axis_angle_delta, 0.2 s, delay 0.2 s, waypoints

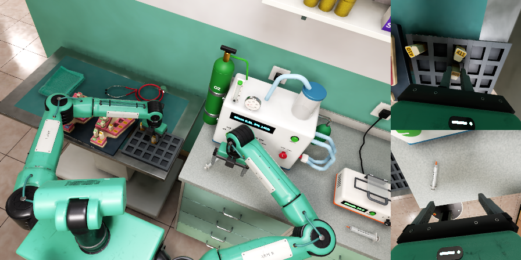R 512 -265 257, 0 0 -100, 0 -100 0, 110. L 640 113 46, -1 0 -100, -10 -100 0, 22. Camera -79 -243 1248, 57 13 -81, 36 -93 11

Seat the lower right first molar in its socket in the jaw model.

right position: 0.0 0.0 0.0; rotation: -0.55 -0.83 -0.05 0.1
left position: 0.0 0.1 1.0; rotation: 0.94 0.34 0.05 0.3; gripper: 1.8
